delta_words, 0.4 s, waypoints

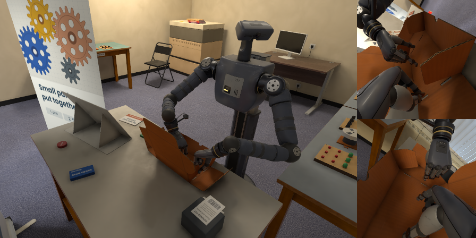R 32 718 889, -1 100 1, 56 1 -83, 55, tips 15 -1 126, 15 94 127, 7 44 73, -10 40 65, -21 39 58. L 117 716 773, -29 92 -26, 76 6 -64, 0, tips 13 -39 124, 17 -50 125, 7 -45 63, -10 -43 56, -22 -42 51. Base. Camera 1559, 1 49 87, 100 -3 0

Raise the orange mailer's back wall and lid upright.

R left 1 down 1 near 1 tipaway 0 close 13t500509501i500493501m500500495r500501495l501500497 L left 1 down 1 near 1t506478490i505523489m500500500r500499500l501501501 B500500500
